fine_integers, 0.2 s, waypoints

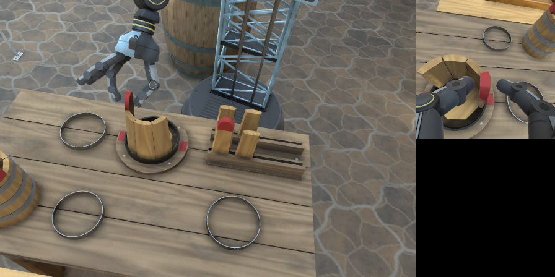R 715 -157 975, 71 7 -70, 22 -97 12, 34, tips 0 -30 176, 30 123 158, 0 28 178, -30 124 157. Base. Camera 1201 246 1630, -56 -18 -81, -39 92 7
71522,-15692,97527,28509,3902,12003,3437,0,-2985,17588,3034,12250,15847,0,2782,17760,-3034,12449,15701,0,0,0

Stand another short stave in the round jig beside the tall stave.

71531,-15704,98811,28610,3852,12042,3579,0,-2974,17597,3034,12430,15663,0,2796,17754,-3034,12476,15756,-57,0,2
